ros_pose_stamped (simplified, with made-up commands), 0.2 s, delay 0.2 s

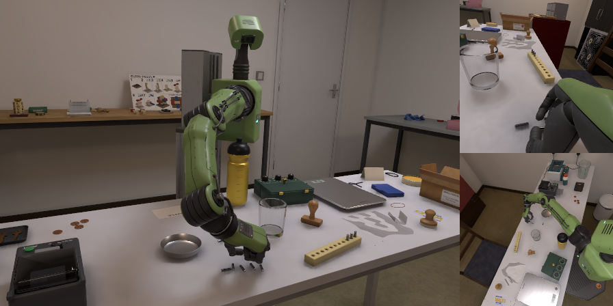R 246 -621 762, -14 42 -90, 94 33 1, 4, tips 17 33 106, 18 61 108, 7 43 74, -10 40 66. Base. Camera 403 -1352 1196, -27 93 -24, 96 28 4
pose: {position: {x: 0.2464, y: -0.6207, z: 0.7620}, orientation: {x: -0.563, y: -0.795, z: -0.134, w: 0.181}}
gripper: {position: 0.0043}
thumb: {thumb_x: 0.0174, thumb_y: 0.0329, thumb_z: 0.1062}
index: {index_x: 0.0180, index_y: 0.0610, index_z: 0.1075}
middle: {middle_x: 0.0066, middle_y: 0.0433, middle_z: 0.0736}
ring: {ring_x: -0.0100, ring_y: 0.0404, ring_z: 0.0657}
base: {forward: 0.0000, left: 0.0000, turn_left: 0.000}

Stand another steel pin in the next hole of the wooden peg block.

pose: {position: {x: 0.2456, y: -0.6109, z: 0.7576}, orientation: {x: -0.555, y: -0.798, z: -0.141, w: 0.189}}
gripper: {position: 0.0046}
thumb: {thumb_x: 0.0175, thumb_y: 0.0321, thumb_z: 0.1068}
index: {index_x: 0.0180, index_y: 0.0609, index_z: 0.1074}
middle: {middle_x: 0.0066, middle_y: 0.0433, middle_z: 0.0738}
ring: {ring_x: -0.0101, ring_y: 0.0403, ring_z: 0.0650}
base: {forward: 0.0001, left: 0.0000, turn_left: 0.000}
